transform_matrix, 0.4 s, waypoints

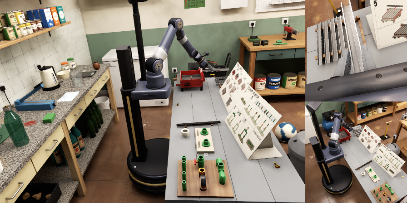R 534 313 192, 73 1 -69, 1 -100 0, 24. Base. Camera 323 -1738 914, -16 88 -44, 99 12 -10
matrix: 0.686 0.006 0.727 0.534 0.004 -1.000 0.005 0.313 0.727 -0.001 -0.686 0.192; gripper: 0.024
base: 0.000 0.000 0.000

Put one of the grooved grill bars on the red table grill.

matrix: 0.684 0.015 0.730 0.415 0.019 -1.000 0.002 0.310 0.730 0.012 -0.684 0.211; gripper: 0.000
